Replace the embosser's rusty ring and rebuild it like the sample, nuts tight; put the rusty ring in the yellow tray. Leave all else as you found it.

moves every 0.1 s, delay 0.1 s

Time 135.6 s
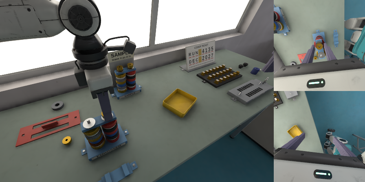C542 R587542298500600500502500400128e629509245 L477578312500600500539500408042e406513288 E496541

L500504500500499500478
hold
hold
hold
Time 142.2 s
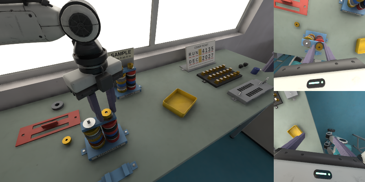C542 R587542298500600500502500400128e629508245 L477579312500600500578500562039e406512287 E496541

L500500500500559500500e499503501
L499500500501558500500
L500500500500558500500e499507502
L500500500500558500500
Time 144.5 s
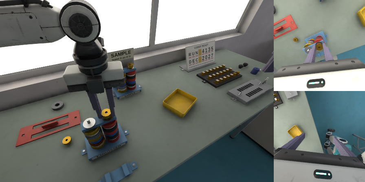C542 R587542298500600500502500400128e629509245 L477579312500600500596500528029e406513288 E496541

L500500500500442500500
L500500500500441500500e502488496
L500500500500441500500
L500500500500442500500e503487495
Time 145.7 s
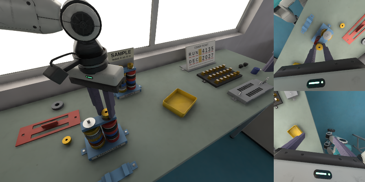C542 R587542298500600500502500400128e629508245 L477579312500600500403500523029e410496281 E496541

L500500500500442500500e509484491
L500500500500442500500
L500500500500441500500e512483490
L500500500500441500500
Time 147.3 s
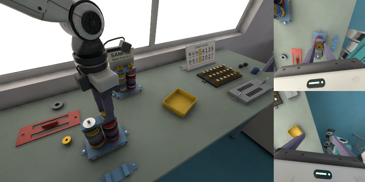C542 R587542298500600500502500400128e629508245 L477579312500600500564500424039e434473264 E496541

L500501499500534500500e465519519
L500501500500552500500e456527524
L499500501500557499500e463529522
L500499501500558500500
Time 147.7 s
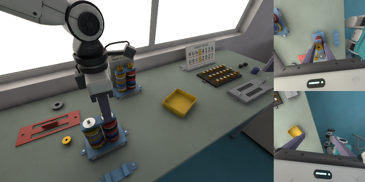C542 R587542298500600500502500400128e629508245 L477579312500600500525500403039e423479270 E496541

L500500500500558500500
L500500500500558500500
L500501500500558500500
L500501500500558500500e491517509
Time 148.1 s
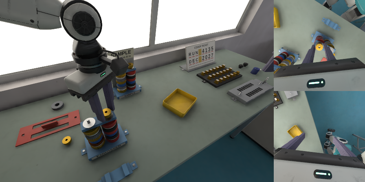C542 R587542298500600500502500400128e629508245 L477579312500600500442500419039e414489277 E496541

L500500500500558500500
L500500499500558501500e493514508
L500500499500558501500
L500500500499558500500e495514507
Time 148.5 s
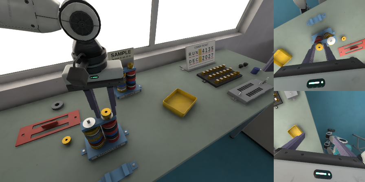C542 R587542298500600500502500400128e629508245 L477579312500600500400500504039e409498282 E496541

L500501500499558500500
L500500500500558500500e496513505
L500500500500558500500
L500500500500559500500e497512505
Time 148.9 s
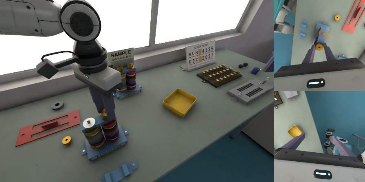C542 R587542298500600500502500400128e629508245 L477579312500600500430500572039e407503284 E496541

L500500500500559500500
L500500500501558500500e498510504
L500500500500558500500
L500500500500558500500
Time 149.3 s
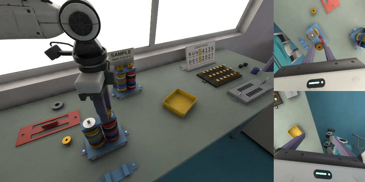C542 R587542298500600500502500400128e629508245 L477579312500600500511500599039e406508286 E496541

L500501500500558500500e498510503
L500500500500558500500
L500500500500559500500e499508503
L500500500500559500500e499503501
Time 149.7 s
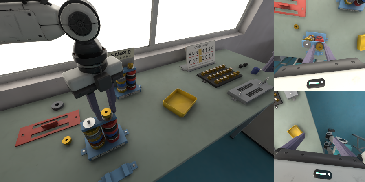C542 R587542298500600500502500400128e629508245 L476579312500600500583500555039e406513288 E496541

L500500500500558500500
L500500500500558500500e499507502
L500500500500558500500
L500500500500558500500
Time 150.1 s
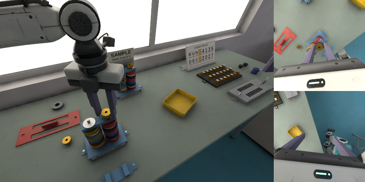C542 R587542298500600500502500400128e629509245 L476579312500600500592500461039e405517289 E496541

L501500500500559500500e500507502
L500500500500548500481
L500500500500524500500
hold
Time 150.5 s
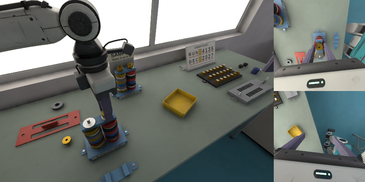C542 R587542298500600500502500400128e629508245 L477579312500600500544500410039e405519289 E496541

hold
L500500500500500500500
hold
hold
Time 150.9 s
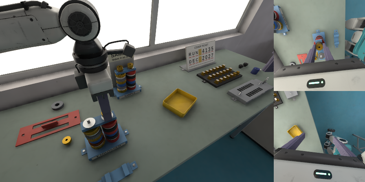C542 R587542298500600500502500400128e629508245 L477579312500600500539500408031e405519290 E496541

hold
L500500500500476500500
L500500500500451500500e500493498
L500500500500442500500
L500500500500442500500e500490497
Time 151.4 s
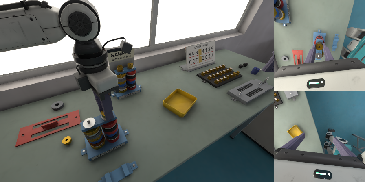C542 R587542298500600500502500400128e629508245 L477579312500600500569500427031e405518289 E496541

L500500500500442500500
L500500500500442500500e500489496
L500500500500441500500
L500500500500441500500
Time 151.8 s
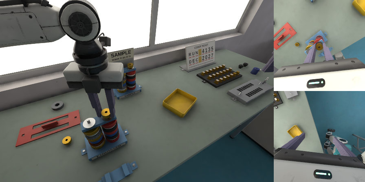C542 R587542298500600500502500400128e629509245 L477579312500600500600500506031e406514288 E496541

L500500500500442500500e501488496
L500500500500442500500
L500500500500441500500e502488495
L499500500500441500500
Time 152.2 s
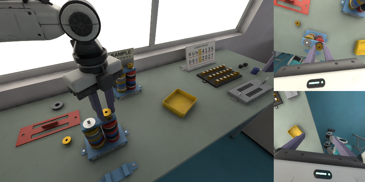C542 R587542298500600500502500400128e629509245 L477579312500600500559500581031e406509286 E496541

L499500500500442500500e503487495
L499500500500442500500
L499500500500442500500e504487495
L499500500500441501500
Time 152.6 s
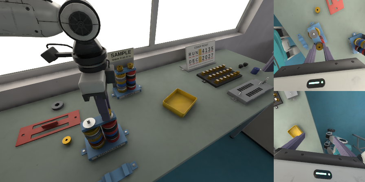C542 R587542298500600500502500400128e629508245 L477579312500600500476500597031e407504284 E496541

L499500500500441501500e506485494
L500500500500442500500
L500500500500442500500e507485493
L500500500500442500500
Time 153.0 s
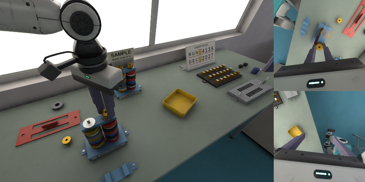C542 R587542298500600500502500400128e629509245 L477579312500600500410500543031e409498282 E496541

L500500499500442500500e508484492
L500500499500441500500
L500500499500441500500e511483491
L500500500500442500500
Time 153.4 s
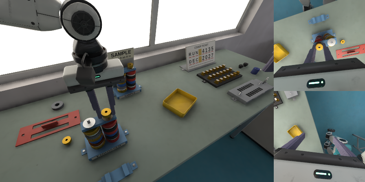C542 R587542298500600500502500400128e629508245 L477578312500600500409500458031e412491278 E496541

L500500500500442500500
L500500500500442500500e507491494
L500500500500442500500
L500500500500442500500
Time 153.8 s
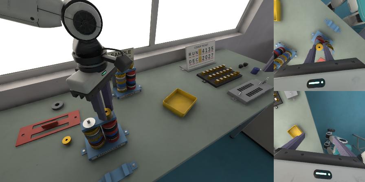C542 R587542298500600500502500400128e629508245 L477578312500600500485500401031e417484274 E496541

L500500500500447500500e519481487
L501501498499453500500e542468475
L500500499500464500510e552468471
L500500500500481501508
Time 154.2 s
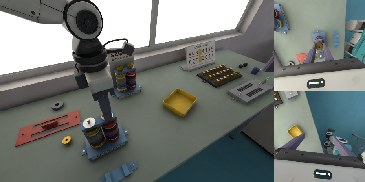C542 R587541298500600500502500400128e629508245 L477578312501600500551499414031e427476268 E496541

hold
hold
hold
hold
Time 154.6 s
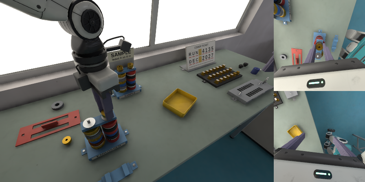C542 R587542298500600500502500400128e629508245 L477578312500600500565500424031e434472263 E496541

hold
hold
L500500500500511500500e490504505
L500500499500535500500e464519519
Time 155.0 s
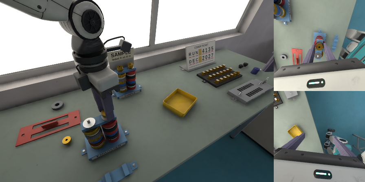C542 R587542298500600500502500400128e629508245 L477578312500600500563500422039e434472263 E496541

L500501500500553500500e456527525
L499501502500558499500e463529523
L500500500500559500500e472528519
L500499500500559500500
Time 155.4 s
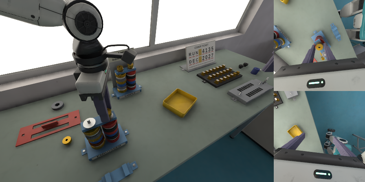C542 R587542298500600500502500400128e629509245 L477578312500600500480500402039e417485274 E496541

L500500500500559500500
L500500500500559500500e490516509
L500500500500560500500
L500500500500560500500e492515508
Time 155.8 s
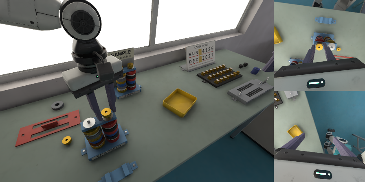C542 R587542298500600500502500400128e629508245 L477578312500600500411500455039e411493279 E496541

L500501500500559500500
L500500499500559501500e495514507
L500500499500560501500
L500500500500560500500e496514507
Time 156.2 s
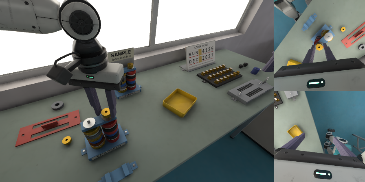C542 R587542298500600500502500400128e629508245 L477578312500600500405500531039e409498282 E496541

L500501501500559500500
L500500500500559500500e497512505
L500500499500560500500
L501500500500560500500e498512505
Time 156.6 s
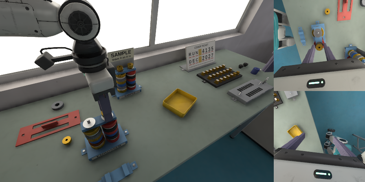C542 R587542298500600500502500400128e629508245 L477578312500600500464500593039e407505284 E496541

L500501500500559500500
L500500500500559500500e499510504
L500500500500560500500
L500500500500560500500
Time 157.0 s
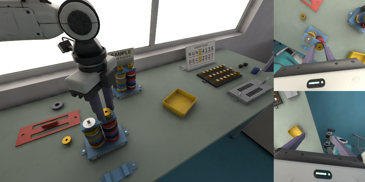C542 R587542298500600500502500400128e629508245 L477578312500600500551500586039e406510286 E496541

L500500500501560500500e499509503
L500500500501560500500e500502501
L500500500500559500500
L500500500500559500500e500506502
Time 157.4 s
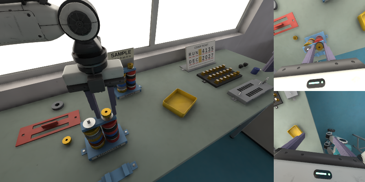C542 R587542298500600500502500400128e629509245 L477578312500600500599500514039e405514288 E496541

L500500500500560500500
L500500500500560500500
L500500500500548500481e500507502
L500500500500525500500
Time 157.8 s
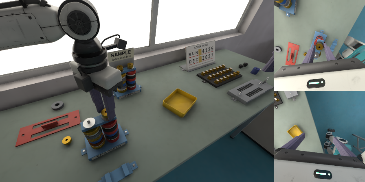C542 R587542298500600500502500400128e629508245 L477578312500600500574500433039e405518289 E496541

L500500500
hold
hold
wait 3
L500500500500475500500
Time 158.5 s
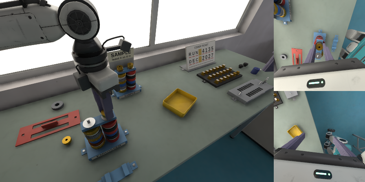C542 R587541298500600500502500400128e629508245 L477578312500600500565500424031e405518289 E496541

L500500500500450500500e500492498
L500500500500441500500
L500500500500441500500e501490497
L500500500500440500500
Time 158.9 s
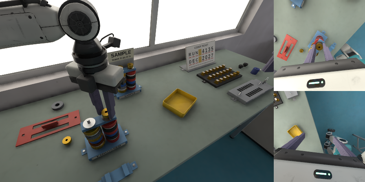C542 R587542298500600500502500400128e629509245 L477579312500600500596500473031e405516289 E496541

L500499500500440500500e501488496
L500499500500440500500
L500499500500440500500e502487495
L500499500500441500500
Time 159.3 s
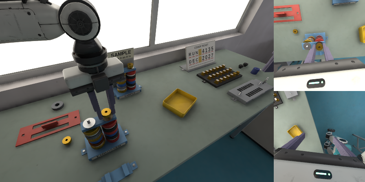C542 R587542298500600500502500400128e629509245 L477578312500600500581500558031e406511287 E496541

L500499500500441500500e502487495
L499499500500440500500
L499499500500440500500e503486495
L499499500500440500500
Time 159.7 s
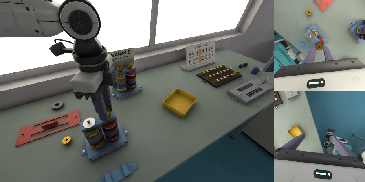C542 R587542298500600500502500400128e629508245 L477578312500600500506500600031e407506285 E496541

L499498500500440500500e505486494
L499498500500440500500
L500498500500441500500e506484493
L500498500500441500500
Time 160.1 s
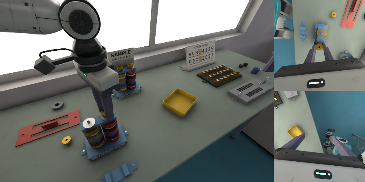C542 R587542298500600500502500400128e629508245 L477578312500600500425500566031e408500282 E496541

L500498500500440500500e508483492
L500498499500440500500
L500498499500440500500e509483491
L500498499500441500500
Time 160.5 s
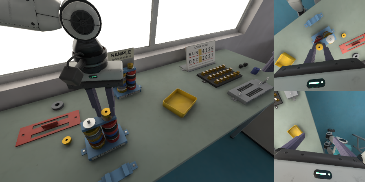C542 R587542298500600500502500400128e629509245 L477578312500600500401500483031e411493279 E496541

L500498499500441500500e512482490
L500497500500440500500
L500497500500440500500
L500497500500440500500e508490493
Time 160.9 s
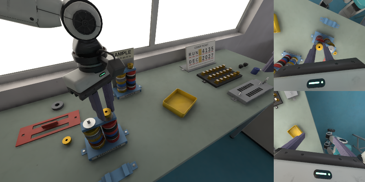C542 R587542298500600500502500400128e629509245 L477578312500600500451500413031e416486275 E496541

L500497500500441500500
L500498499500446500500e515485489
L500501498499452500500e539471476
L500500500500463500500e551468470
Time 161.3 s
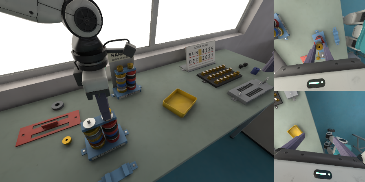C542 R587542298500600500502500400128e629509245 L477577312500600500535500406031e421481271 E496541

L500498501501481501500
L500499501501495500500
hold
hold
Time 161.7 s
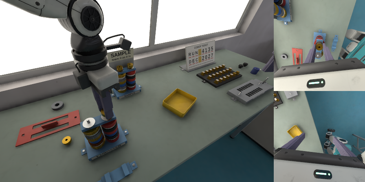C542 R587542298500600500502500400128e629508245 L477577312500600500565500424031e434472263 E496541

L501490499
L503482498500504500500
L510482496500514500500e488503503
L519489492500526501500e482513516
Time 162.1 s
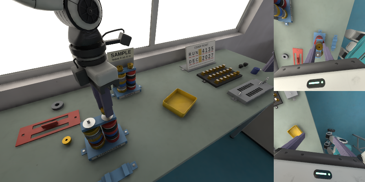C542 R587542298500600500502500400128e629508245 L477573312501600500563500422031e433471262 E496541

L530497489500540501500e489518523
L538506487499551500500e503518525
L537517487499556500500e510518525
L531526489500557499500e510521526
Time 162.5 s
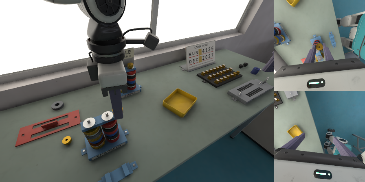C542 R587542298500600500502500400128e629508245 L491573306499600500500500400031e431480273 E496541

L524535491500558499500e508526527
L518542493499558499500e509530528
L517544494499558500500e510532527
L517544494500558500500e512533525
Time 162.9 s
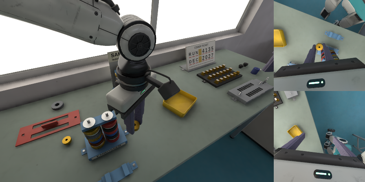C542 R587542298500600500502500400128e629508245 L500586303500600500431500428031e435489282 E496541

L516543494500555499500e513533522
L515541494500550499500e513531518
L509539497501534500500
L504536498501517500500
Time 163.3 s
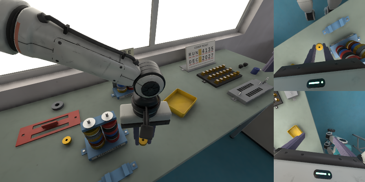C542 R587542298500600500502500400128e629509245 L507605300500600499400500501031e441503291 E496541

L501527499
L500517500
L500507500500500500500
hold
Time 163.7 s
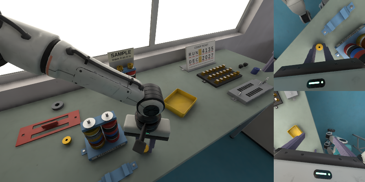C542 R587542298500600500502500400128e629509245 L508618299500600500401500517031e444511294 E496541

L500500500
hold
L500501500500500500511
hold
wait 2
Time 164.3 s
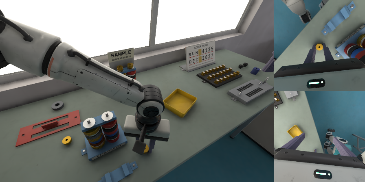C542 R587542298500600500502500400128e629509245 L508618299500600500401500517031e444511295 E496541

hold
hold
L500498500
L500490500
L499480500500501500503
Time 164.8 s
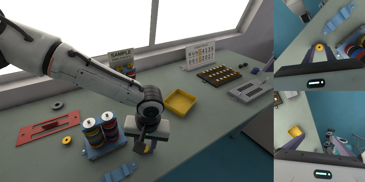C542 R587542298500600500502500400128e629509245 L508617299500600500401500517042e444510294 E496541

L493464502500508500500e484483493
L486451503500515500505e475477489
L480443504499522500500e468478487
L477442505499526500500e466482487
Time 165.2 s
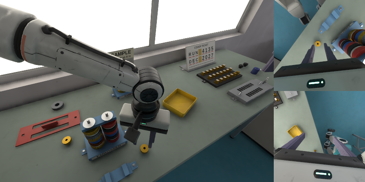C542 R587542298500600500502500400128e629508245 L505603300500600501404500528047e437504292 E496541

L474443506500528500500e465486486
L469448506500529501500e465490486
L458463509500529501500e460499486
L448478512499528501500e455507486
